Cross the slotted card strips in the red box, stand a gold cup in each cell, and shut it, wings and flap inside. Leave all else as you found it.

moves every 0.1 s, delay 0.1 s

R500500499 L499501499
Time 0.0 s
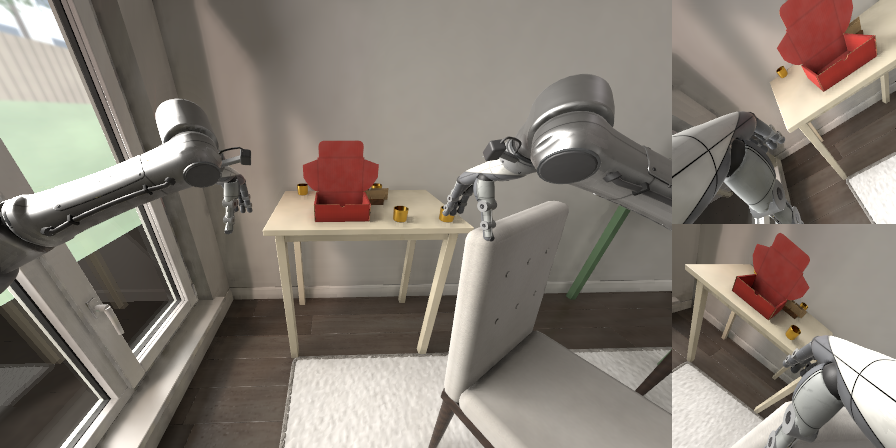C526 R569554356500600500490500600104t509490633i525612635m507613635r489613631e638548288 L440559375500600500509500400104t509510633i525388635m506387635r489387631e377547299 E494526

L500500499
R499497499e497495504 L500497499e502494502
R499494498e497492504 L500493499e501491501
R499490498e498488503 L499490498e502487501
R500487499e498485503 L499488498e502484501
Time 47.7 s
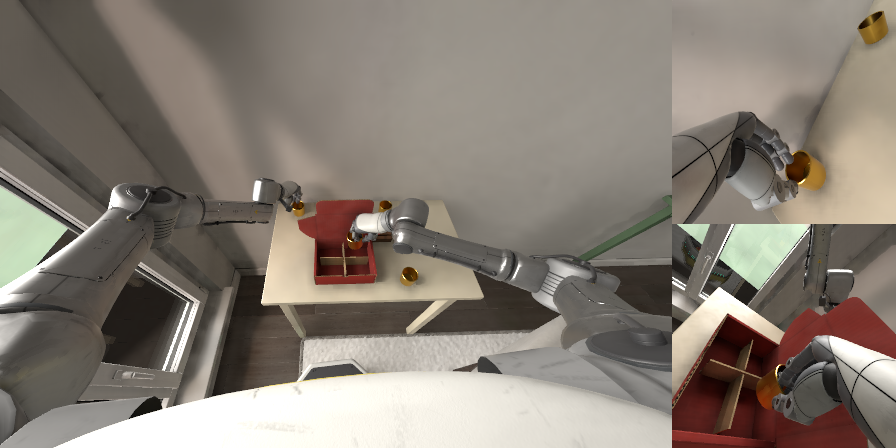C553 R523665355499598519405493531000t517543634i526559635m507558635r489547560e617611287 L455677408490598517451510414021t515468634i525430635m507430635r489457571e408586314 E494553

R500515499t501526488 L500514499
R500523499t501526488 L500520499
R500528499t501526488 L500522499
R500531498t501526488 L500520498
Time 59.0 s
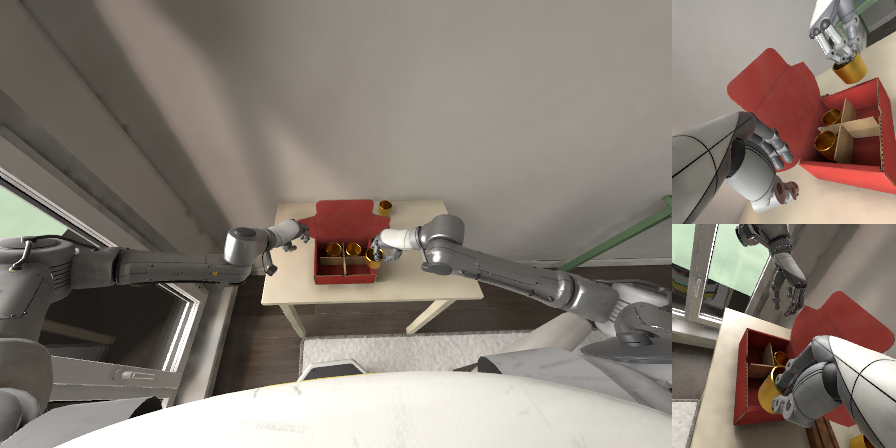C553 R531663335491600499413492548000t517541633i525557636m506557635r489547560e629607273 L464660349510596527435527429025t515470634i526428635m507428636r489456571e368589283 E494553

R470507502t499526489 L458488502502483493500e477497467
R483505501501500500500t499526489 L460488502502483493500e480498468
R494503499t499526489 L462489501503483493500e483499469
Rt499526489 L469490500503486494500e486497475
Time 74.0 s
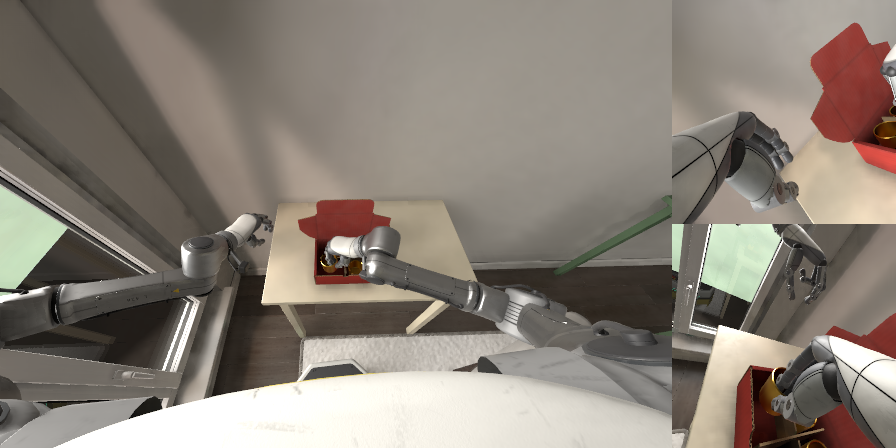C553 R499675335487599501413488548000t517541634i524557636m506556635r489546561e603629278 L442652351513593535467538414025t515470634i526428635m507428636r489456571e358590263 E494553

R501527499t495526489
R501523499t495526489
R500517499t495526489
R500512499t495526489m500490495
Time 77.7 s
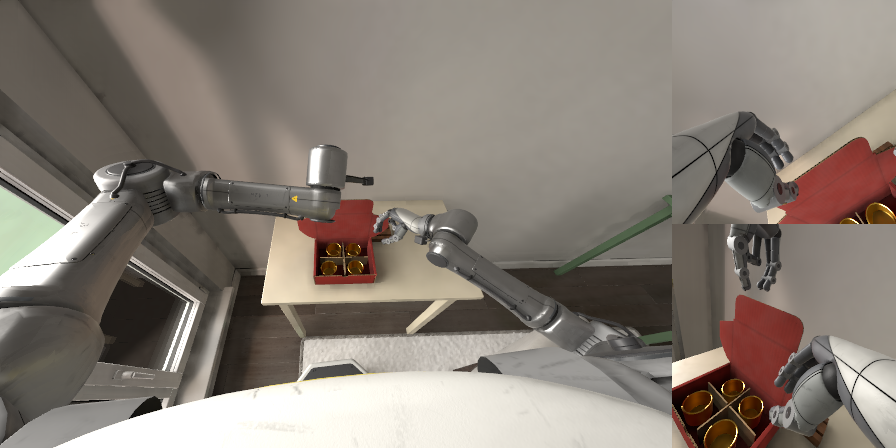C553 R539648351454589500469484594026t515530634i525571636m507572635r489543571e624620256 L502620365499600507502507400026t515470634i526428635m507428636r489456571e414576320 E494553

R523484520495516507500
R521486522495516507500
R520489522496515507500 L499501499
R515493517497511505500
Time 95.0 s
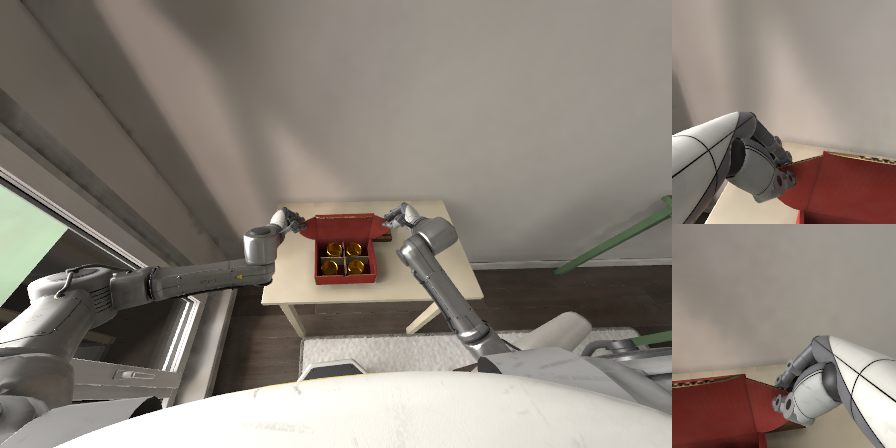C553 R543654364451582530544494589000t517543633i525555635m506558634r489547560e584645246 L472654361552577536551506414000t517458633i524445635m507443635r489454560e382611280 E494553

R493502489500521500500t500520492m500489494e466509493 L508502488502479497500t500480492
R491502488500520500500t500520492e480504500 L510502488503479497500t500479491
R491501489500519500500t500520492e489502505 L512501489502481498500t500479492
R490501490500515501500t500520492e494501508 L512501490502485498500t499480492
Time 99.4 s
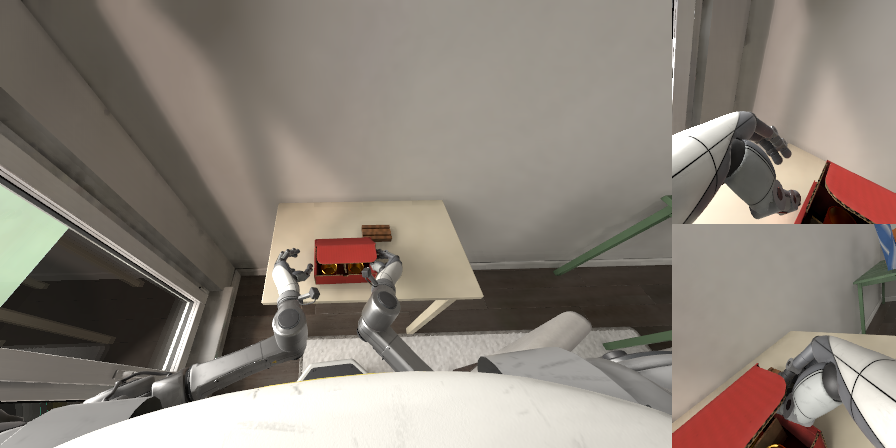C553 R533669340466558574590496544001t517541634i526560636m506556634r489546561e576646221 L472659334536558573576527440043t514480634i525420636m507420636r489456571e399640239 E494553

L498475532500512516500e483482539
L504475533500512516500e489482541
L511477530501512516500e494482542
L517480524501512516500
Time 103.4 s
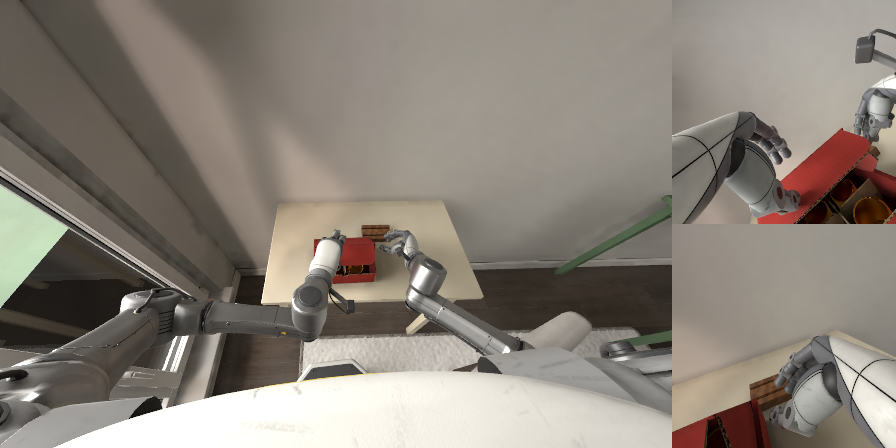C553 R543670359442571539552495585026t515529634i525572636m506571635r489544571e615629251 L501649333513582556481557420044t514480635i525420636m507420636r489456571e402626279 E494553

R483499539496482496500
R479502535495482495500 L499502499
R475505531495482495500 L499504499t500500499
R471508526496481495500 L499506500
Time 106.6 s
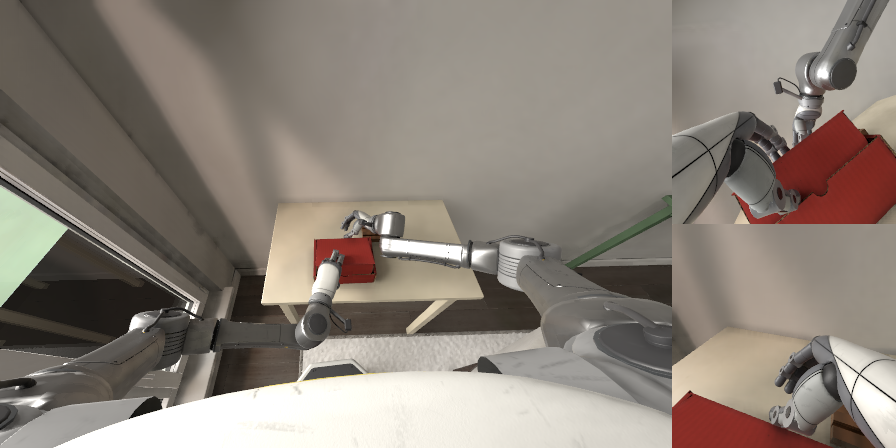C553 R510684376443582491492506600026t515530634i525572636m506571635r489544571e603612301 L501673332515574566484567428045t514479634i526417636m507419635r489456569e405633270 E494553

L497500498493500502500t500502500i500499500m500499500r500500502
L496499497490500503500i500499500m500499500r500500502
L497500495488500503500t500502500i500499500m500499500
Rt500498501 L497506493489500502500t500502500m500499500
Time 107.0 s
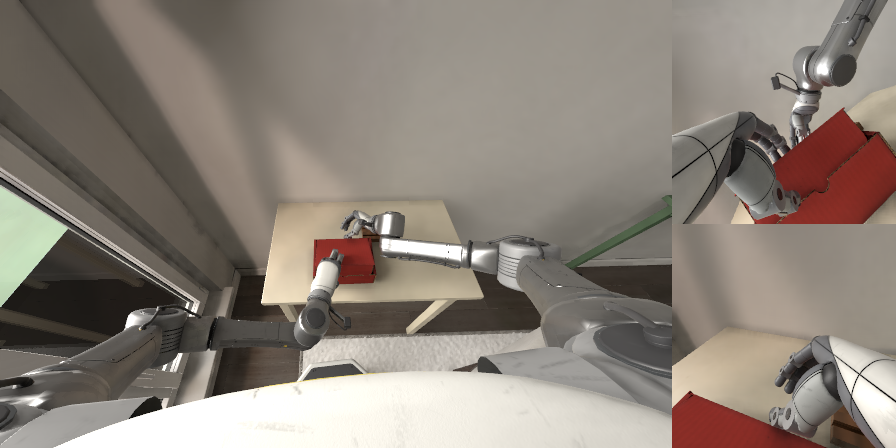C553 R510684376443582491492506600027t515528634i525572636m506571635r489544571e603612301 L500673330512582555482557420050t513481634i526413636m507415635r489456571e403631271 E494553

L498512492492500502500t499504500i500498500m500498500
L499515492496500501500m500498500
Rt500499500 L499515493e501500500
Rt500501500 L499514495i499501499
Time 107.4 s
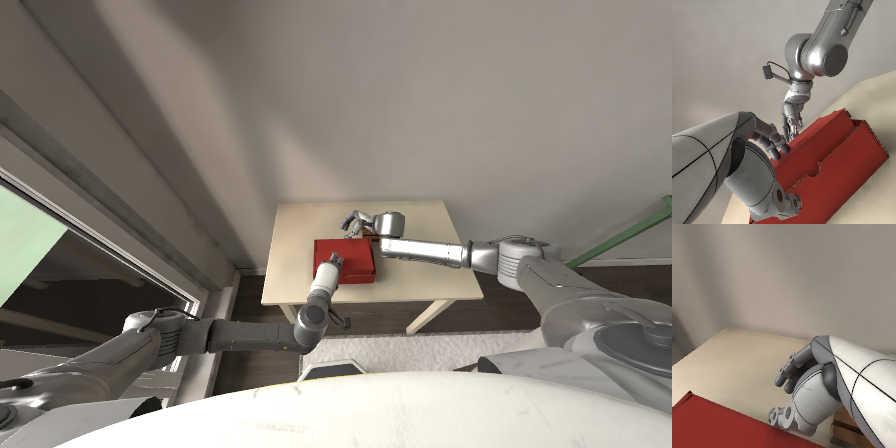C553 R510684376443582491492506600028t515528635i525572636m506571635r489544571e603612301 L499678327511586549481550416058t513484634i526410636m507410636r489456571e403632269 E494553

L500513497m499503499
L500511498i499502500m499504499
L500510498m500505499
L500508498m500505499
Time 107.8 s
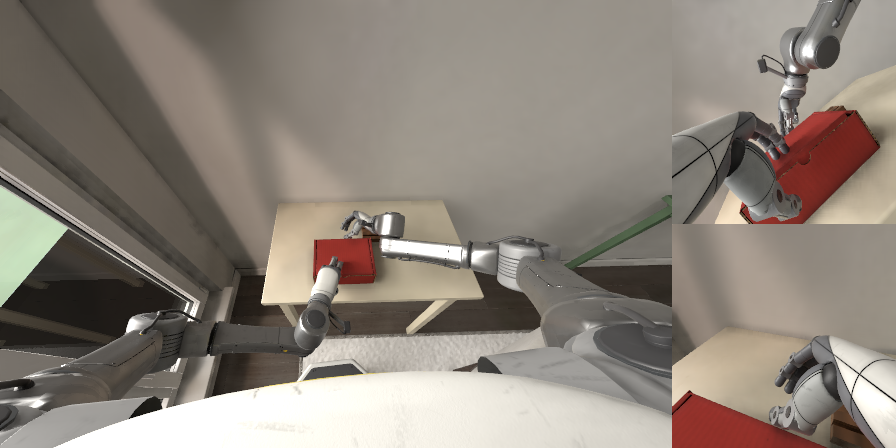C553 R510684376443582491492505600026t515529635i525572636m506571635r489544571e603612301 L499682327511586549481550416057t513485634i525412635m506410635r489456571e404633268 E494553

L499507499m500506499
L499504499i501500500m500506500
hold
Rt500500499 Li500501500m500506500
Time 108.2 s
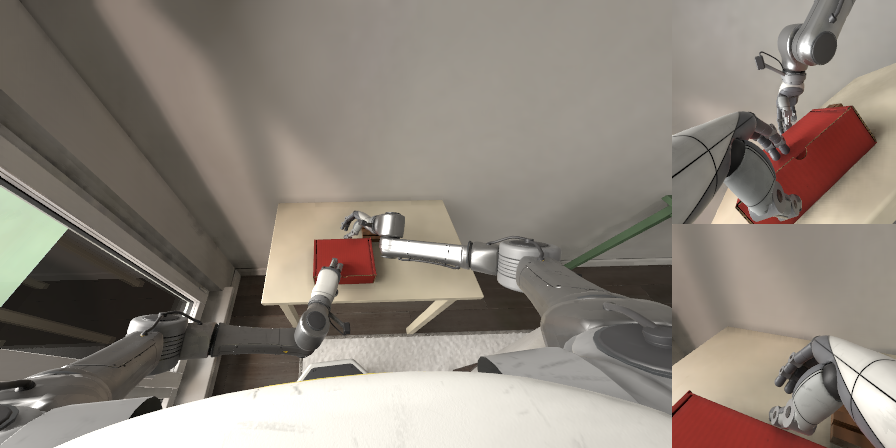C553 R510684376443582491492505600026t515529634i525572636m506571635r489544571e603612301 L499683327511586549481550416056t513485634i526412635m506412635r489456571e405633268 E494553

Li500501500
R500498500 L500499499
R500492503 L499493499
R503484506t499497500i500503499m500504500 L496484499t499504500i500497500m500501500
R510475506t499494501i500507500m500507501 L491473498t499507500i500494500m500491500e485490507
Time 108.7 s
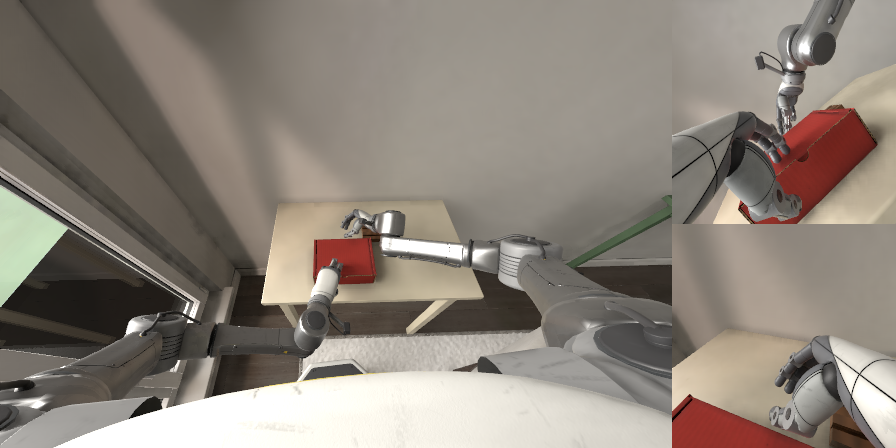C553 R510681377443582491492505600028t515529634i525572635m506572635r489544571e604610302 L499680326511587549481550416054t513485634i526412635m506417635r489456571e403633268 E494553

R519470501t499491500i500509500m500509500 L483467496t498509500i500491500m500487500e478486507
R530471494 L474466493e470483502
R537472488 L468467491m500495500e465480498
R540473486t500499500 L466467491e464478496
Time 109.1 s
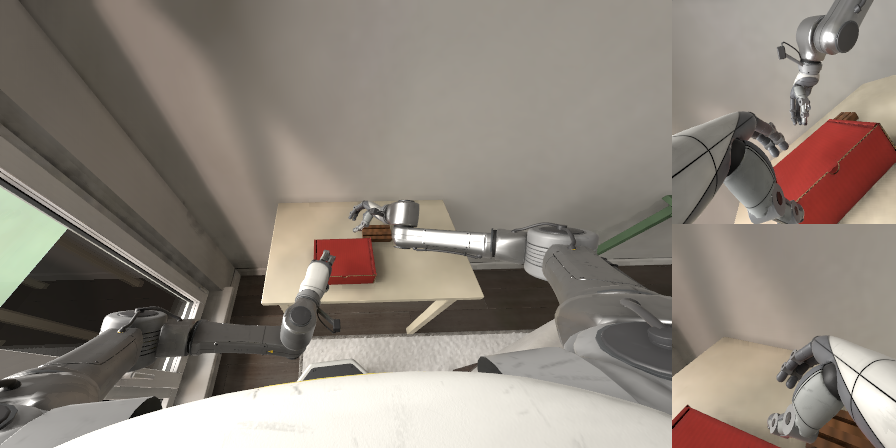C553 R522668376443582492493505600045t514520634i525581635m507581635r489544571e616599300 L489666324511587549481550415074t511494634i526404635m506404635r489456571e392626268 E494553

R540473485 L467468491e465477496
R540474486 L468470492e468476496
R538475486 L472474494
R537477487 L480481496
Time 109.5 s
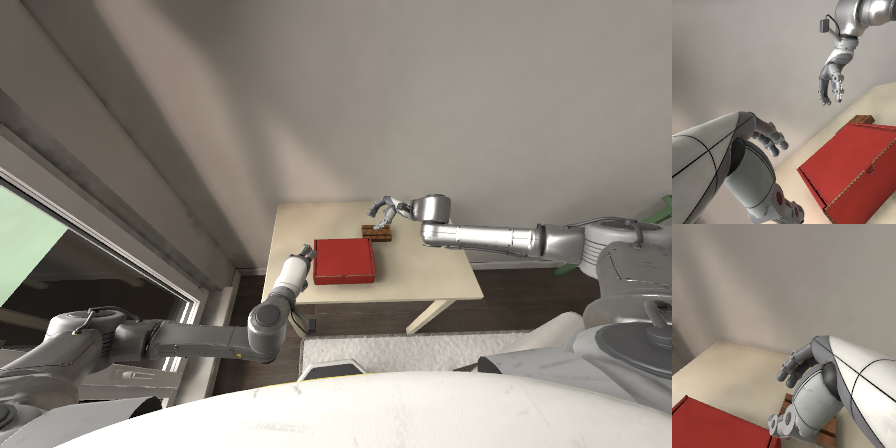C553 R538657370443582492493505600045t514520634i525581635m507581635r489544571e631586293 L476653321511587549481550416074t511494634i526403635m506404635r489456571e378617265 E494553

R532480488 L488489496
R524485491 L494496498
R514491494 L498500499
hold
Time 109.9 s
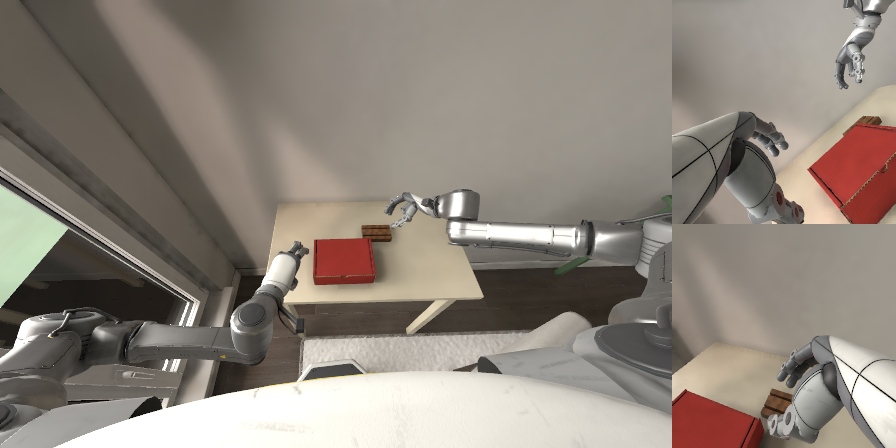C553 R549650367443582492492505600045t514520634i525581635m507581635r489544571e637576288 L473650321511587549481550416074t511494634i526403635m506404635r489456571e375615264 E494553

hold
hold
hold
hold
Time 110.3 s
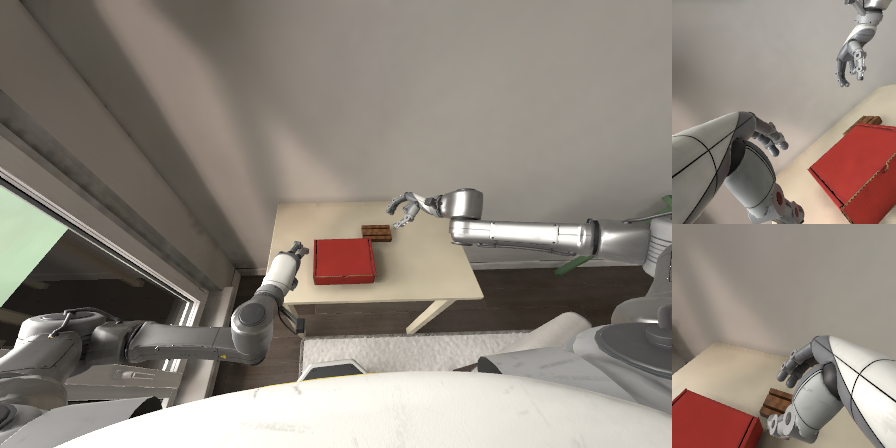C553 R549650367443582491492505600045t514520634i525581635m507581635r489544571e638576288 L473650321511587549481550416074t511494634i526403635m506404635r489456571e376615264 E494553

hold
R500500499
hold
hold
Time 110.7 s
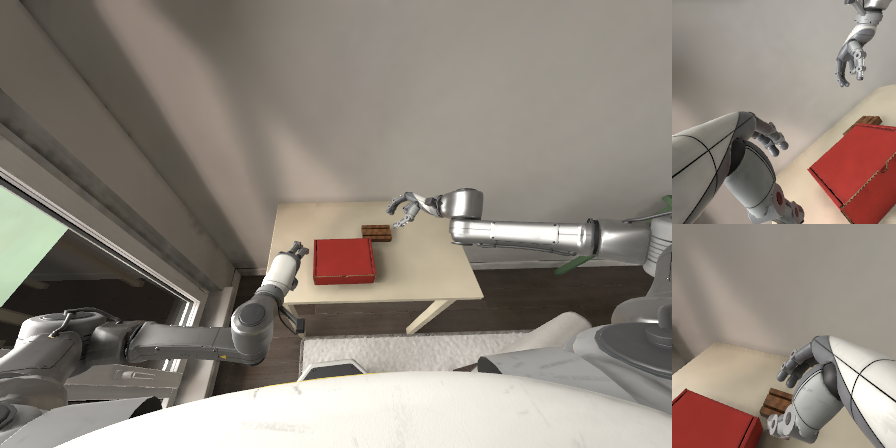C553 R549650367443582491492505600045t514520634i525581635m507581635r489544571e638575288 L473650321511587549481550416074t511494634i526403635m506404635r489456571e375615264 E494553

hold
hold
hold
hold
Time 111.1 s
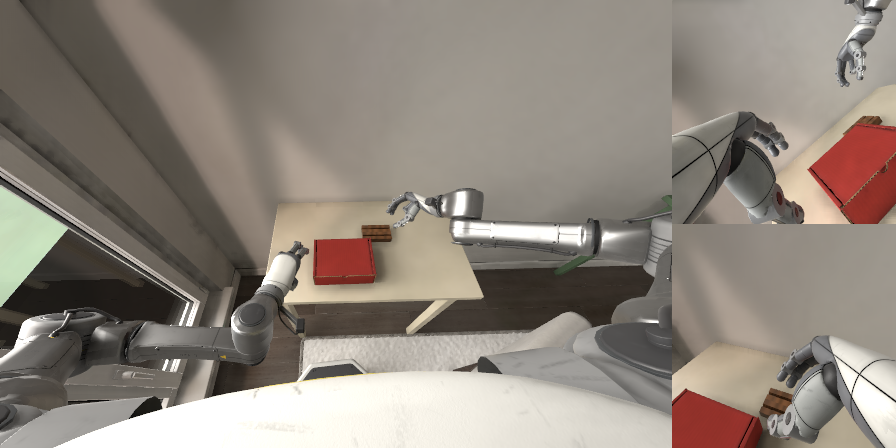C553 R549650367443582491492505600045t514520634i525581635m507581635r489544571e638575288 L473650321511587549481550416074t511494634i526403635m506404635r489456571e376615264 E494553

done
